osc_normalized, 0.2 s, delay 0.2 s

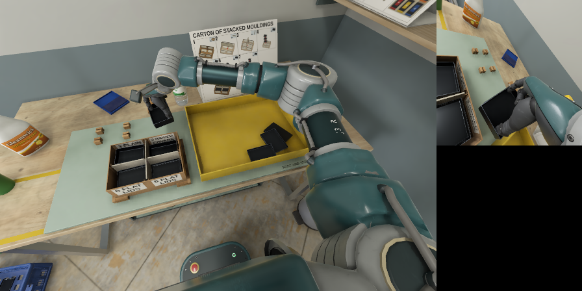R 606 66 148, 1 -1 -100, 79 61 0, 55, tips 15 -4 125, 22 90 127, 6 43 74, -10 40 66, -22 39 60. Base. Camera 123 -21 580, 54 -15 -83, -26 -97 0

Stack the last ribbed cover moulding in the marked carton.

[-0.118, 0.019, 0.001, -0.012, 0.007, 0.395, -0.61, 0.000, 0.000, 0.000, 0.000, 0.000, 0.000, 0.000, 0.000, 0.000, 0.000, 0.000, 0.000, 0.000, 0.000, 0.000, 0.000, 0.000, 0.000]
